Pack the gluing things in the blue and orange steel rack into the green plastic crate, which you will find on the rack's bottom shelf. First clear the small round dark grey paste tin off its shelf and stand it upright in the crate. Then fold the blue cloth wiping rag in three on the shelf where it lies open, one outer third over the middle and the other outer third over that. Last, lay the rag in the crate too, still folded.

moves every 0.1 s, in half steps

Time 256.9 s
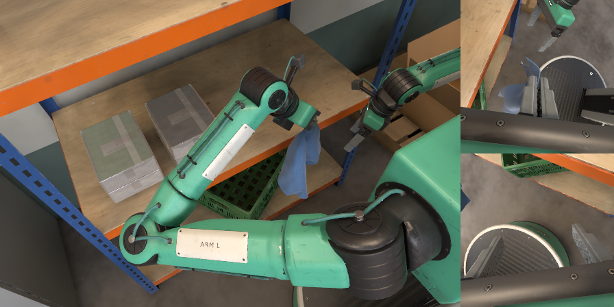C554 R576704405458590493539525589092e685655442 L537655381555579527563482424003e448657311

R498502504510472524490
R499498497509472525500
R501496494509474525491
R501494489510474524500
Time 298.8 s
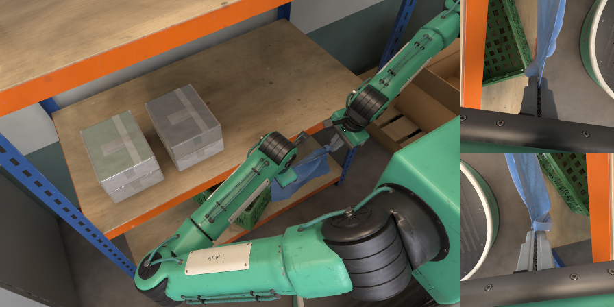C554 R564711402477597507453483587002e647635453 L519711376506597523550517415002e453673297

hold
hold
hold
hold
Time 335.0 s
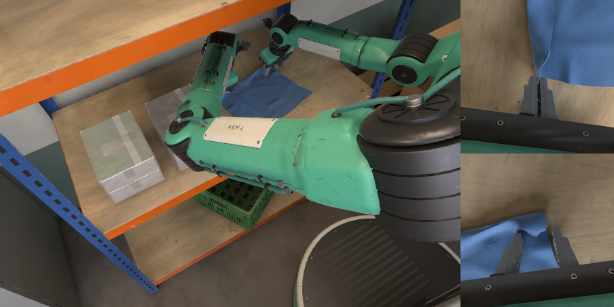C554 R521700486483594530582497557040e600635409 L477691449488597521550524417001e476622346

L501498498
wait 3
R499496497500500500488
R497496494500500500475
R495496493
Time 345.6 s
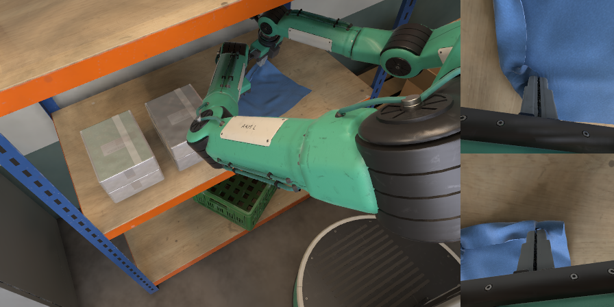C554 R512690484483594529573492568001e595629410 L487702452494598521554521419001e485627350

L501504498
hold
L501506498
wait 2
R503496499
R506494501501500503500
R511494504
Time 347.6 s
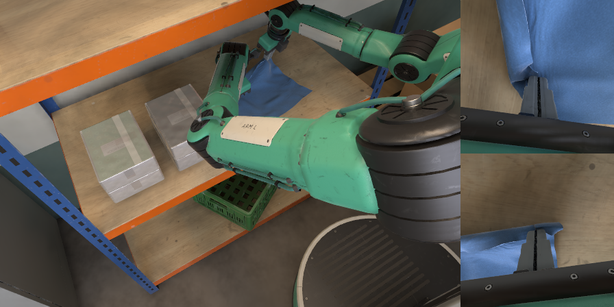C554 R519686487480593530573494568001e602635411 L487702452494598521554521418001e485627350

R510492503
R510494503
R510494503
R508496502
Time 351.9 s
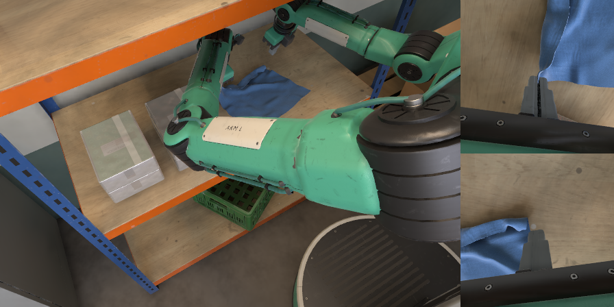C554 R522684490479593531573495568000e605636412 L473687451487596524556527422001e475621346

R486524488499504497533
R481530485499504497500
R484530487499504497509
R488528493
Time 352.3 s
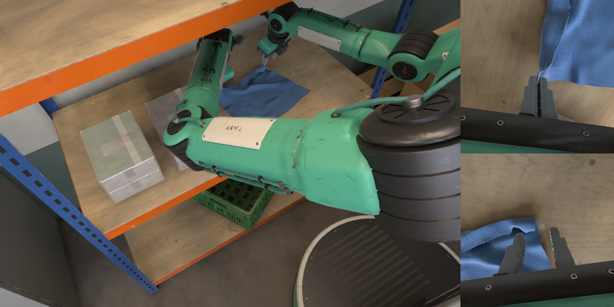C554 R519691488482594530575493566034e601634411 L473687451487596524556527422001e475621346

R490528497
R495528502
R495528504
R494526506
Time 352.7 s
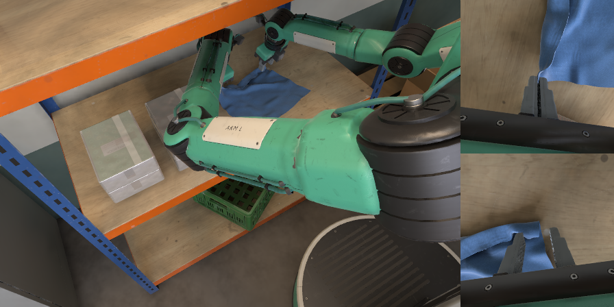C554 R517697489482593531575493565034e597630411 L473687451487596524556527422001e475621346

R495524504
R500514500
hold
R504498497
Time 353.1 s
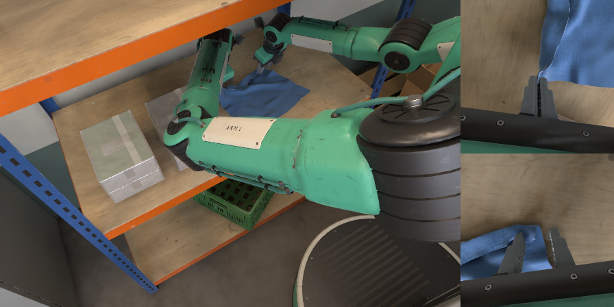C554 R516700490482593531575493565034e594627412 L473687451487596524556527422001e475621346

hold
hold
R500496496501500498490
R498496492501500498480
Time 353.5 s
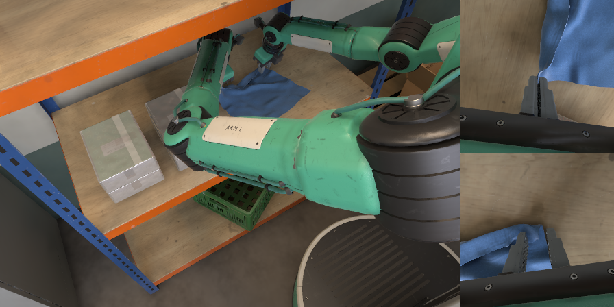C554 R516700489482593531575493565016e594627412 L473687451487596524556527422001e475621346

R494494490
R494494490499500502493
R494494490499500502493
R494496490500500500495
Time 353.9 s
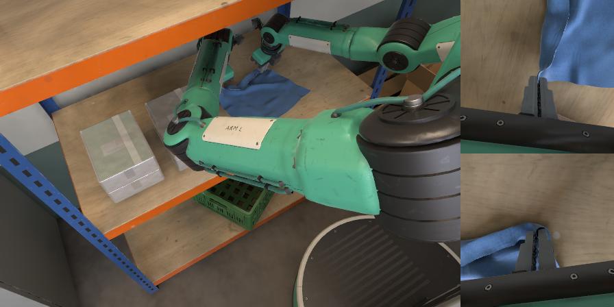C554 R514700488482594530575493565002e593626411 L473687451487596524556527422001e475621346

hold
R500494496
R506484497
R508472498
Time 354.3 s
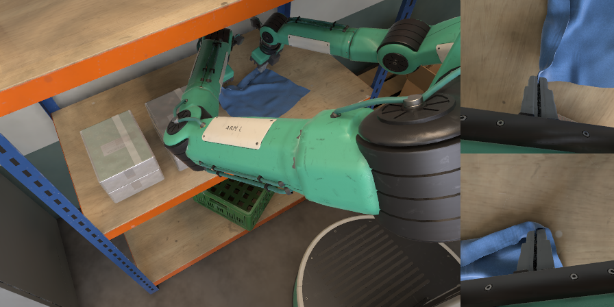C554 R513698487482594531575493565002e593627411 L473687451487596524556527422001e475621346

R508466498
R507466495
R507468495
R506470497
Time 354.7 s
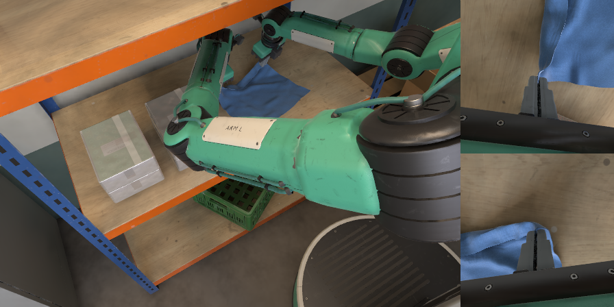C554 R514691486482594531575493566002e596631410 L473687451487596524556527422001e475621346

R505480498500502500500
hold
hold
hold
L505496498
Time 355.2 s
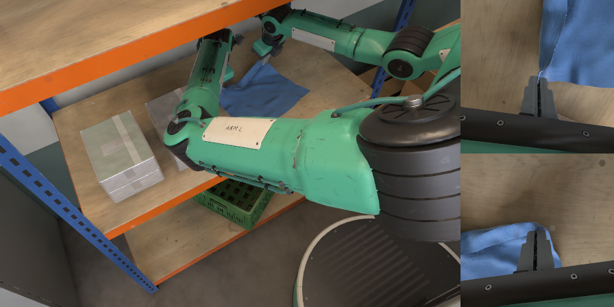C554 R515690486483594531576493565002e597631410 L473687451487596524556527422001e475621346

L523498492498500499500
L541500483496498498500
L554504479496498495500
L561506481495496493500
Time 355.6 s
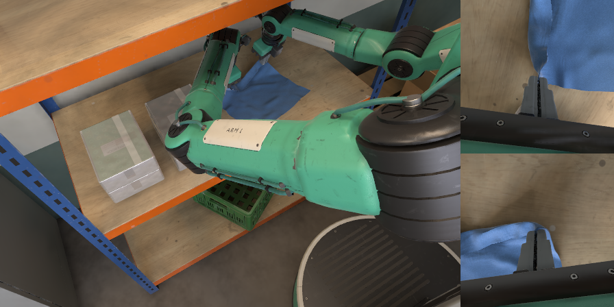C554 R515690486483594531576493565002e597631410 L480687449488597522557525422001e476623345

L562510482495496493500
L561512483494496494500
L561518483495498493500
L560522487495498493500
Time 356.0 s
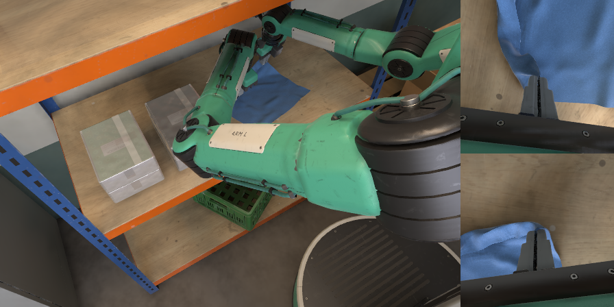C554 R515690486482594531576493565002e597631410 L493690445493598518560519423001e479627344

L554526488495496493500
L547530489495496493500
L534530491497498494500e517510507
L522526494
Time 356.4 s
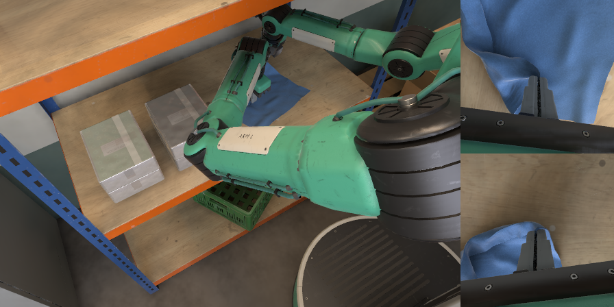C554 R515690486482594531576493565002e597631410 L503697443498599515563513423001e483630345

L515526494
L515526494
L509514496
hold
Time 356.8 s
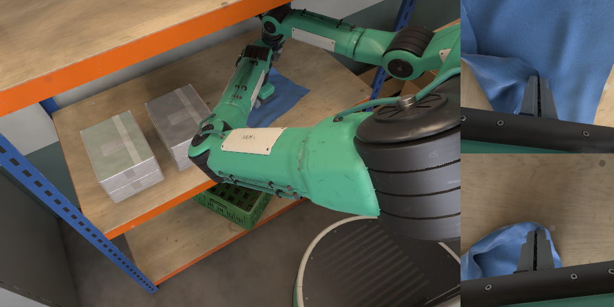C554 R515690486482594531576493565002e597631410 L505702442498599515563513423001e485632345

hold
L500500500
L500502500
L503504499
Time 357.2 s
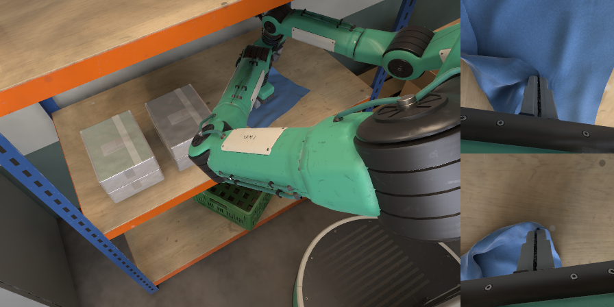C554 R515690486482594531576493565002e597631410 L505702442498599515563513423001e485632345

hold
L501504498
L500506500
hold
hold
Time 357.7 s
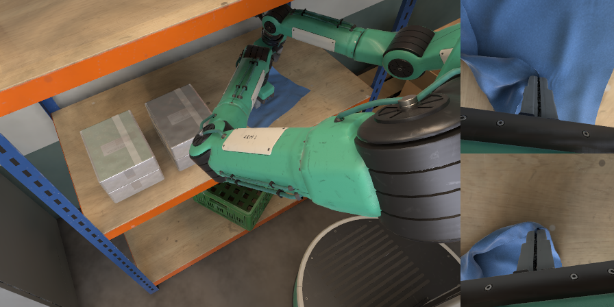C554 R515690486482594531576493565002e597631410 L505702442498599515563513423001e485632345

R504486514504500505500
R505474528510500507500
R507472533511500508500 L501508498
R505476528511498508500
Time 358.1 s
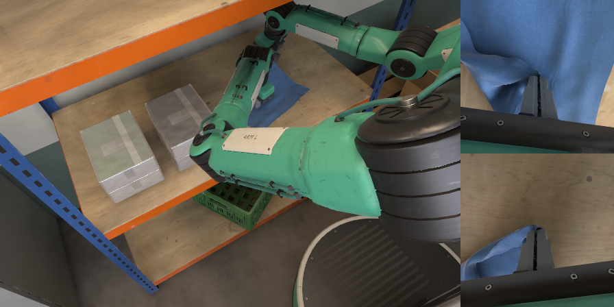C554 R516685492478590536576492565002e599632411 L505702442498599514563513423001e485632346

R504484518508500507500 L501506498
hold
hold
hold
R502496501
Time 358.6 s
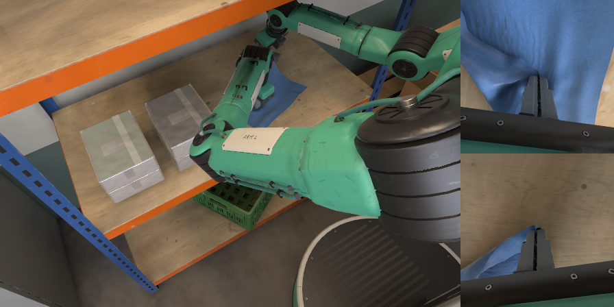C554 R516684493476589539576492564002e601633412 L505702443498599514563513423001e485632346

R503494504
R502492505501500503500
R501492507
R502492508504500502500
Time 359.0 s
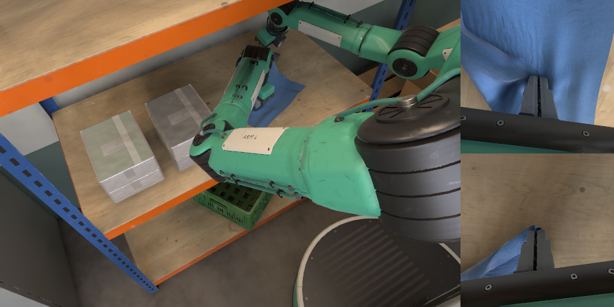C554 R516683495475589539576493564002e601632412 L505702443498599515563513423001e485632346

R502490508
R502492508502500501500 L501508498
R502490508501500503500
R502492508503500504500
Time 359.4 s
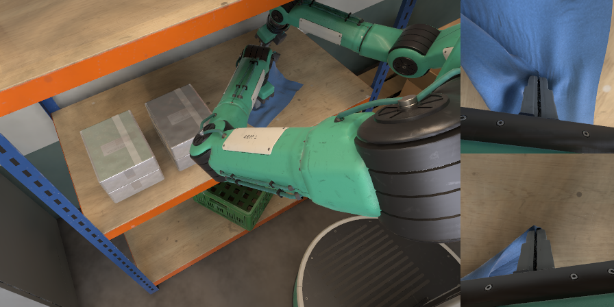C554 R516681496474588540576493565002e601632413 L505702443498599515563513423001e486632346

R502492508
R502492508
R501490510504500502500
R502490508 L500508496
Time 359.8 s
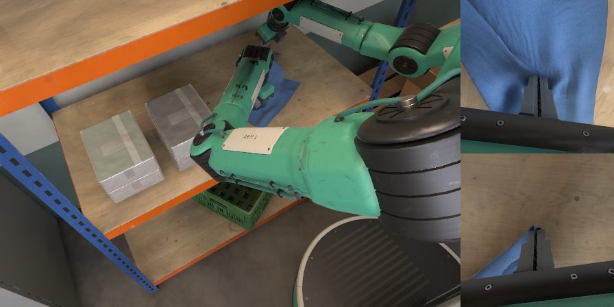C554 R516680498473587541576493565002e601632414 L505702443498599515563513423001e486632346

R502494505
R501498498500500500500
hold
hold
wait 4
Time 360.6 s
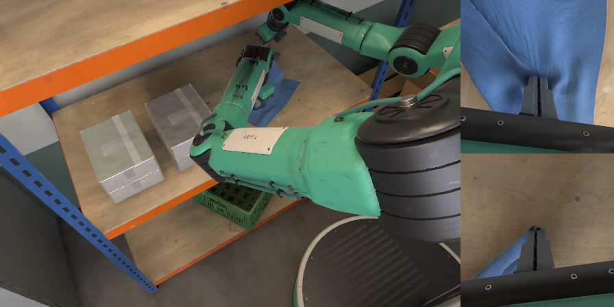C554 R516680498473587541576493565002e602632414 L505702443498599515563513423001e485632346

R501506485499500497500 L500506496
R498514470497500496500 L498502495
R496514470498500495500 L485488494501500503500
R494510481498498495500 L472472494503500504500
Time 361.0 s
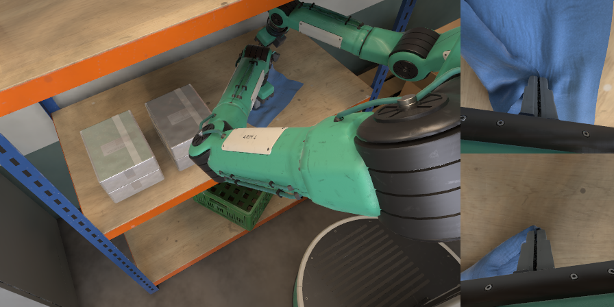C554 R515683494474588540576493565002e601634411 L505702443498599515563513423001e485632345

R495502488 L459460496503500504500
R498500492501498498500 L455458496503498504500
R498502495501496498500 L448460499503498504500
R497502496 L446464503504498505500
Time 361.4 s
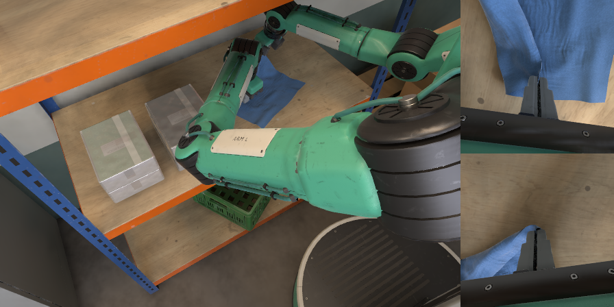C554 R514684492476589539574490567002e600633411 L494694442495598517563517424001e479628342

R497500496500496500500 L443470508506496506500
R497500496 L441474511506494506500
R499502497503498499500 L440478518506492506500
R499500497503498499500 L443482521508494507500
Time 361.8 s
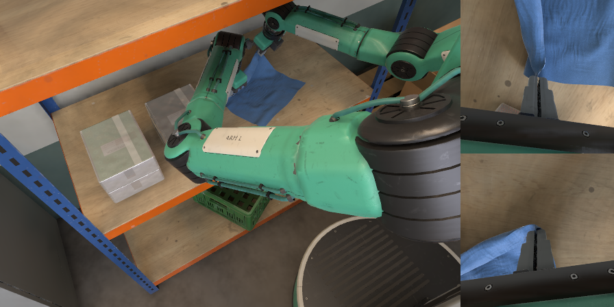C554 R513684491476589540573490568002e600633411 L481688445490597521565522428001e475625341

R502500496 L448488520506494506500
R502500496500498500500 L459492517504496505500
L476494510
hold
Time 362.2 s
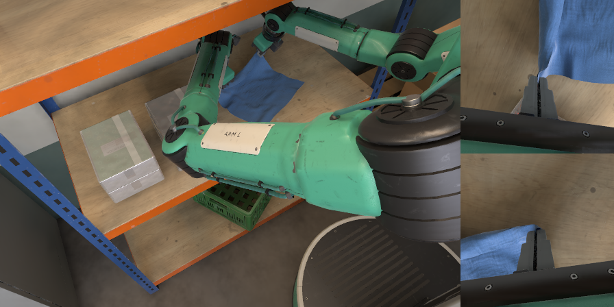C554 R513685491475588540572489569002e600633411 L473687448487596524567526430001e474623343

L503496499502500501500
hold
hold
R490510510503498504500 L499502502500498500500
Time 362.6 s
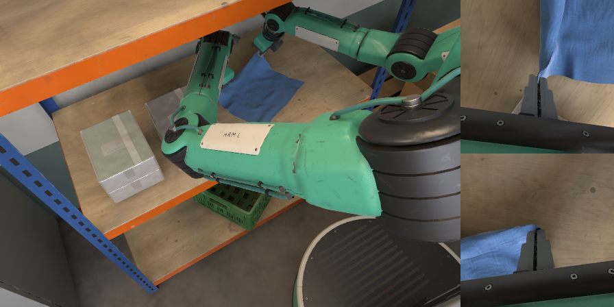C554 R513685491475588540572489569002e600633411 L472687448487596524566527430001e474623343

R478524520507496508500 L500506504499496502500
R471532525511494513500 L501506507498496504500
R473528524514494517500 L502504505498496504500
R488514514512494516500 L506498501496494503500
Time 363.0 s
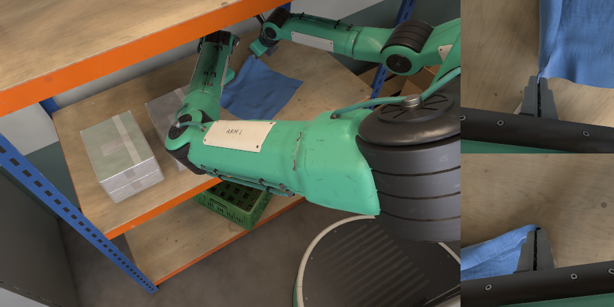C554 R507691496467583545570490570002e596628412 L472688450484596523568527432001e476623345

R504496502508492511500 L513494493496494500500
R524484490498492499500 L525488484496494498500
R537476479490494490500 L534488475496494495500
R545482472485496485500 L540494469494494494500
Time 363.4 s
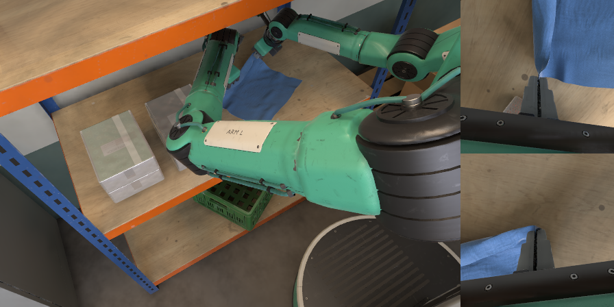C554 R511689495464583543567491574002e602634411 L476687447485597519571524434001e476623344

R545496468483494482500 L542504468490494493500
R547508468481494481500 L545514468490492490500
R546514470481494481500 L544520469490492490500
R538518475483494482500 L535526473491494491500e509510500
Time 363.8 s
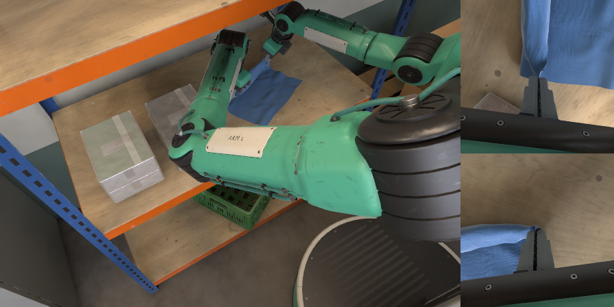C554 R520691489475592530562492578002e605637411 L485690440490599512576515437001e477627342

R529520480485496485500 L527526480492496493500
R516514488 L513516489
R507504495 L505504496
L501498498
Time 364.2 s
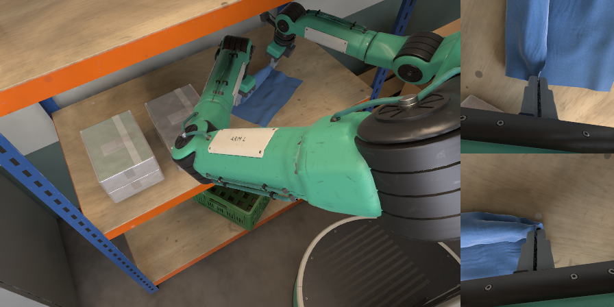C554 R524694486480595523560493579002e605636412 L489693438493599508577510438001e478628342

R501496498500498500500
hold
R501498498500500500500
R503498499
R504502497498500499500 L506506497499498497500
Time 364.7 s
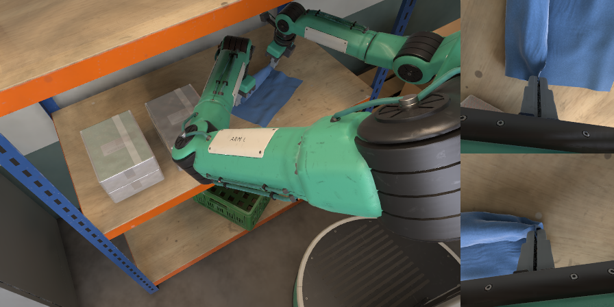C554 R524694486480595523560493580002e605636412 L489693438493599508577510438001e478628342

R507510495496500495500 L513518493496496495500
R510514494492500493500 L517524489494494494500
R510514494492500493520 L517524489494496494521
R507510495 L512518491496498495500
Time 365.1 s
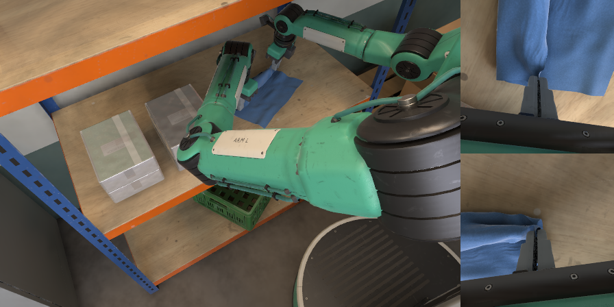C554 R525697485484597519560494580012e604634413 L491698436497600504580505440005e480630343

R502502496498500499500 L507506495496498498500
R501498498
hold
hold
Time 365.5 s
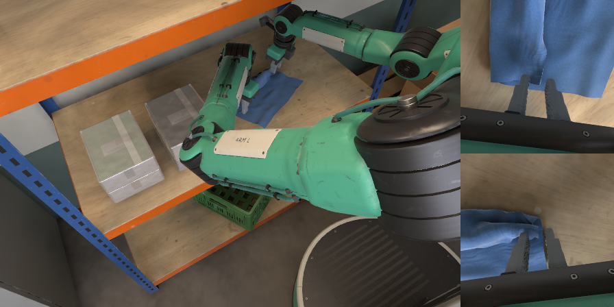C554 R525698485485597518560495580022e603634413 L492699435498600503580503440022e481630343

R503494499500500500503 L501494498
R505472498498504499500 L501478498500504500503
R508452498496510498500 L505460496500510500505
R514454492492520498500 L509458491500520500500
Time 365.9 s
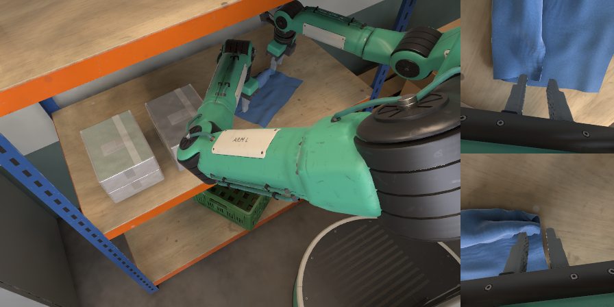C554 R526693485486598517563495578025e604634413 L492695435498600503578503438027e479629342

R520470488490528497505 L515468490500528500500
R523484487489532496500 L517482489498532499500
R524492486489534496503 L521490486498536499505
R526498482491536495500 L526494482497536501500
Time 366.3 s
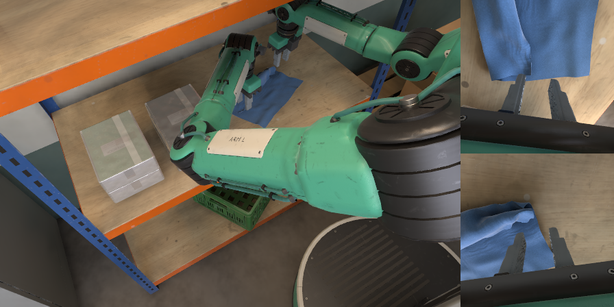C554 R530689482491599511578500562033e604635412 L496691433499600502562502421032e477627341

R530500478491536495500 L530496478497536501500
R534500475491534495500 L533496477498536499500
R538500475489536494505 L537496474498536499505
R542502473489536496500 L539496471500534500500
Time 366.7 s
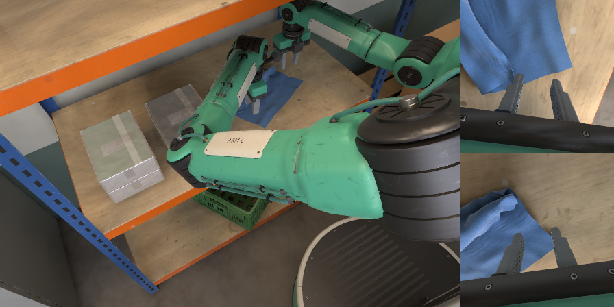C554 R537689478497600506592500539038e606639409 L502691428499600501538501408037e476627339

R542502473490534497500 L541498470500532500503
R537504474493528496500 L537498474498528499500
R528502479495520497500 L529498480498522499500
R517502489496510498500 L516498488
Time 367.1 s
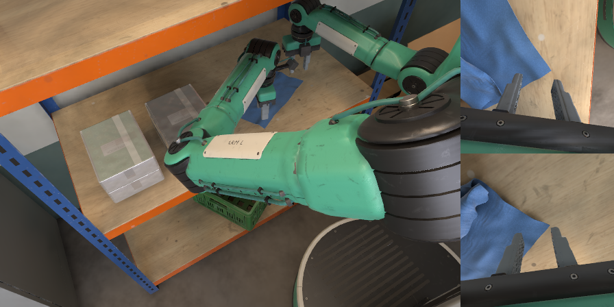C554 R544690472500600500598500519038e609644405 L510690423500600500519500402040e475628337

R506498497498504499503 L507498495500504500500
R501498498
R501498498 L500498500
hold
hold
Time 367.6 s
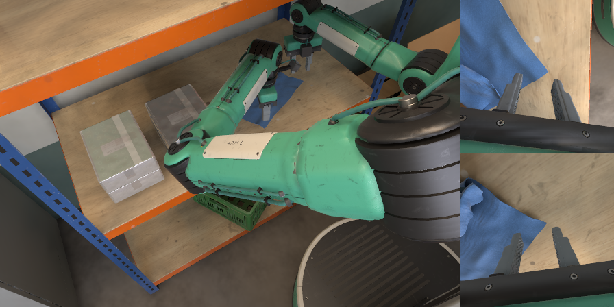C554 R545690472500600499598500517041e609644405 L510690422500600500517500401040e475628337

hold
R504514497 L499514497
R506528497500502500500 L498530495500502500500
R508536498 L499538493
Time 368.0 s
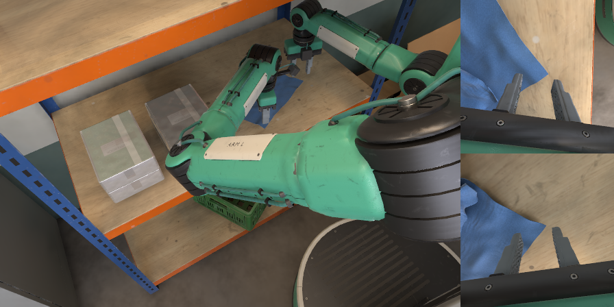C554 R546694472500600499599500517041e610645404 L510695422500600500516500401040e475629337

R508536498500502500500 L499538493500502500500
R508534498500502500500 L498534495500502500500
R508528498502502501500 L498528495500502500500
R505514498 L499516497
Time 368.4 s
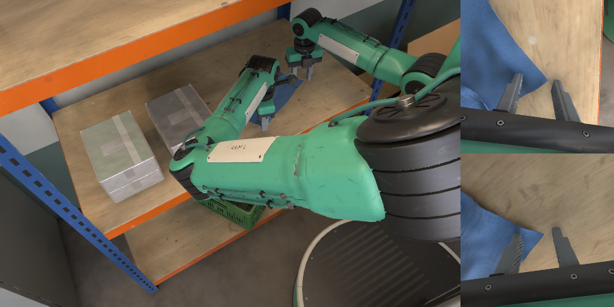C554 R547701472500600499599500515041e611646403 L509702421500600500515500401040e477631336

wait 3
L501498498
R501502498 L501500498
R501504498 L501504498
R501506498 L501506498
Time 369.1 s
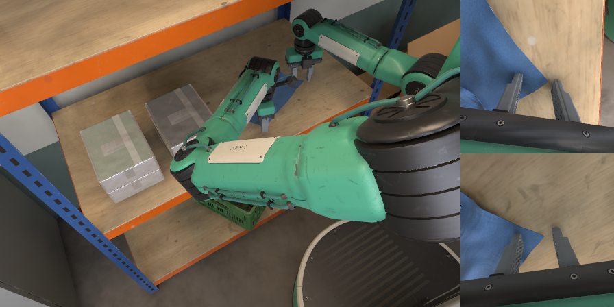C554 R547702472500600500599500515040e611646403 L509703421500600500515500401040e477632335

L503506499
L500506500
R503506499498500499488 L500506500500500500488
R499506497 L501506503
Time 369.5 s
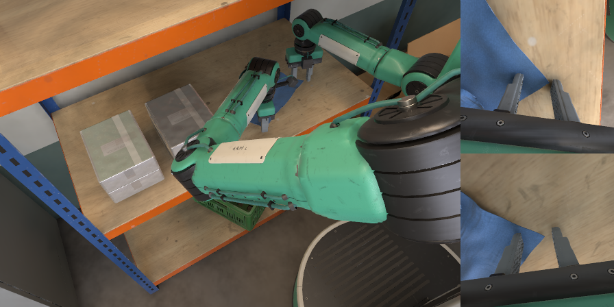C554 R547702472499600500599501515031e611646403 L509703421500600501515501401029e477632336

R495506497498502499485 L500506504498500499490
R493506496 L499506506498500499490
R495506497501500498492 L499506506499500502490
R492506498501500498492 L500506509499500502491
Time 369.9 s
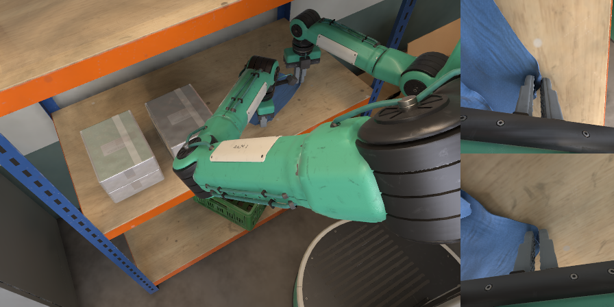C554 R545702471499600499599501515006e609645403 L509703423500600501514501401009e478632337

R492506498501500498495 L498506508498500499495
L499506506
R499504497
R501504498498500499500
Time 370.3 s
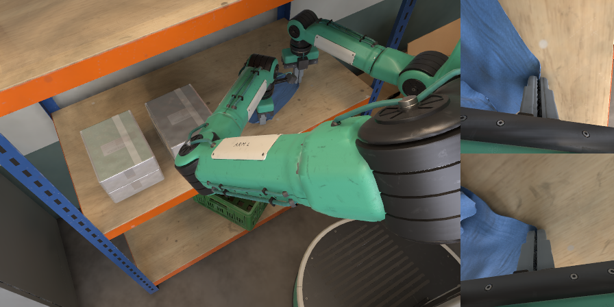C554 R544702471500600500599500515002e608644404 L509703424500600500514500401002e479631338

hold
hold
hold
R511494483 L501496489
